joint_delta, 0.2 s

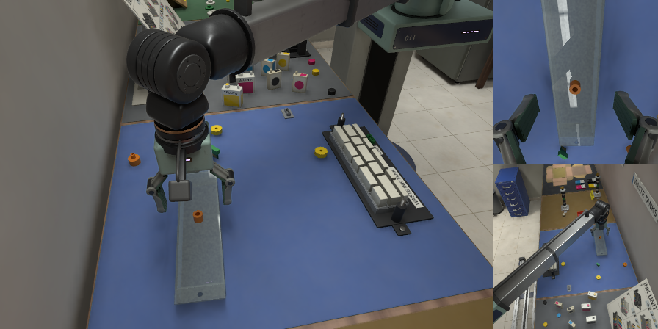R joints 49 94 278 279 0 -94 -46, 720 -761 81, 0 0 -100, -4 -100 0, 88. Torso joints 567. Base. Camera 1093 -734 480, -74 11 -66, 17 98 -2

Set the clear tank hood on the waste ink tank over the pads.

R500497500500500503503500
